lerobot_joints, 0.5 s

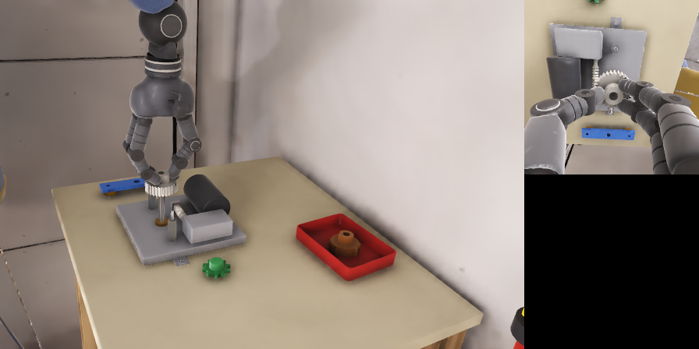R joints 132 25 -112 136 -61 25 3, 493 -37 981, -1 0 -100, -95 -30 1, 16, tips 0 -20 176, 15 19 178, -15 19 178. Torso joints 557. Camera 486 -861 1371, 21 88 -43, 98 -19 8
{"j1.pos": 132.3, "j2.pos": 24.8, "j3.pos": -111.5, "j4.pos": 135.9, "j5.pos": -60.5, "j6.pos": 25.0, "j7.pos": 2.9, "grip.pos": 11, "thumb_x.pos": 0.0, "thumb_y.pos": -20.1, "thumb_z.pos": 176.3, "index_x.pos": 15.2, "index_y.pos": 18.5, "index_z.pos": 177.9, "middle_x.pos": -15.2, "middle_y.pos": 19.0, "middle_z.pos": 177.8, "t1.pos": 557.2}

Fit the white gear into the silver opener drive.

{"j1.pos": 131.2, "j2.pos": 24.5, "j3.pos": -111.9, "j4.pos": 136.1, "j5.pos": -60.4, "j6.pos": 23.5, "j7.pos": 3.2, "grip.pos": 1, "thumb_x.pos": 0.0, "thumb_y.pos": -7.1, "thumb_z.pos": 171.7, "index_x.pos": 15.2, "index_y.pos": 8.0, "index_z.pos": 174.4, "middle_x.pos": -15.2, "middle_y.pos": 8.2, "middle_z.pos": 173.8, "t1.pos": 557.2}
